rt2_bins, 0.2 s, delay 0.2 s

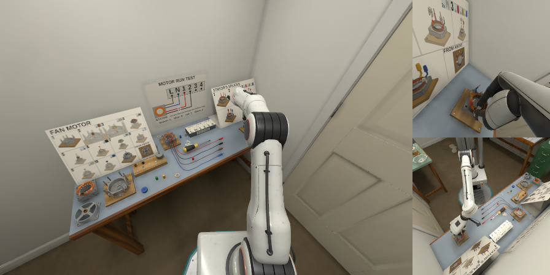R 809 -167 80, 2 -7 -100, 48 -88 7, 0, tips 22 52 176, 23 80 178, 9 63 89, -15 61 79, -31 60 72. Base. Head -1 42. Camera 24 155 665, 74 -2 -67, -2 -100 0

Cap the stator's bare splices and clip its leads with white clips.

0 128 128 133 128 128 128 255 128 127 128 128 129 128 128 128 131 128 127 130 128 127 130 128 128 128 128 128
